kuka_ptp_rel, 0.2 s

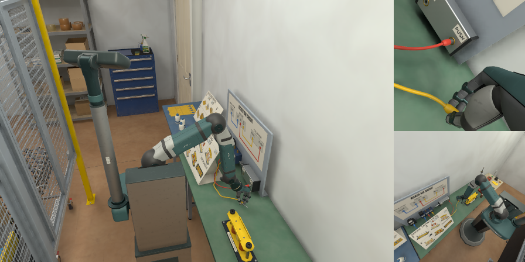R joints 88 56 116 -25 -15, 86 -488 63, -15 4 -99, 24 -97 -7, 8, tips 14 31 125, 23 55 126, 7 55 125. Torso joints 800. Base. Camera -968 7 1234, 84 -18 -52, -21 -98 0

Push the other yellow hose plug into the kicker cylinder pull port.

PTP_REL {A1 -3.36, A2 -1.88, A3 -1.37, A4 5.73, A5 -4.35}
GRIP(0.0)
